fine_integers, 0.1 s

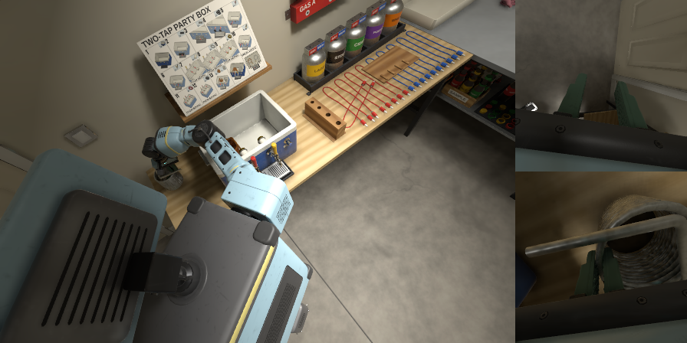R 589 -331 92, 0 0 -100, 66 75 0, 6. L 411 408 308, 49 9 -86, 74 -57 36, 38. Base. Camera -187 -71 1079, 33 -36 -87, -89 -43 -16
58902,-33118,9210,11070,29362,-52,641,41146,40812,30832,25454,13655,7404,3793,0,0,0

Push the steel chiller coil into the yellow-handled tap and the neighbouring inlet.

58902,-33117,9710,11059,29366,-51,48,41152,40817,30825,25453,13654,7401,3793,-2,-12,1
